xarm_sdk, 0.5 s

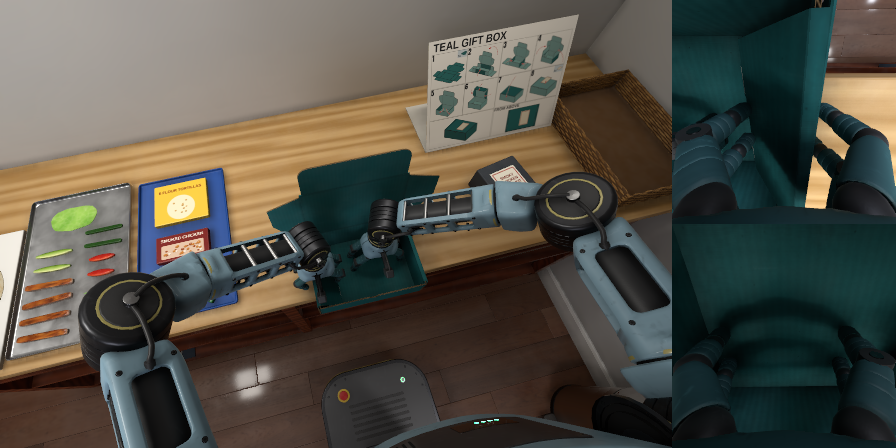R 466 -45 875, 0 0 -100, 2 100 0, 107, tips 18 -61 131, 19 62 132, -19 62 131, -19 -62 131. L 443 107 897, 0 -4 -100, 1 100 -4, 62, tips 19 39 131, 19 -39 131, -19 -40 131, -19 29 131. Base. Camera 215 104 1681, 41 -8 -91, -23 -97 -2
right.set_servo_cartesian([466.1, -45.4, 875.0, 179.9, 0.1, 178.9])
right.set_gripper_position(816)
right.move_thumb(18.4, -61.4, 131.0)
right.move_index(18.6, 62.0, 131.5)
right.move_middle(-18.6, 62.3, 131.2)
right.move_ring(-18.6, -61.6, 131.3)
left.set_servo_cartesian([443.5, 107.2, 896.6, -177.8, 0.1, 179.2])
left.set_gripper_position(475)
left.move_thumb(18.7, 39.1, 131.1)
left.move_index(18.6, -39.5, 130.8)
left.move_middle(-18.6, -40.0, 131.3)
left.move_ring(-18.6, 28.7, 131.3)
base.move(0.0, 0.0, 0.0)

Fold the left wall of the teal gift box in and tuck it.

right.set_servo_cartesian([465.6, -46.0, 867.1, 179.9, -0.2, 179.0])
right.set_gripper_position(704)
right.move_thumb(18.4, -59.6, 131.5)
right.move_index(18.6, 58.9, 131.5)
right.move_middle(-18.6, 60.4, 131.7)
right.move_ring(-18.6, -58.5, 132.3)
left.set_servo_cartesian([444.8, 113.8, 891.3, -178.2, 0.1, 179.2])
left.set_gripper_position(471)
left.move_thumb(18.7, 39.4, 131.1)
left.move_index(18.6, -39.2, 130.9)
left.move_middle(-18.6, -39.9, 131.3)
left.move_ring(-18.6, 18.3, 131.3)
base.move(0.0, 0.1, 0.0)
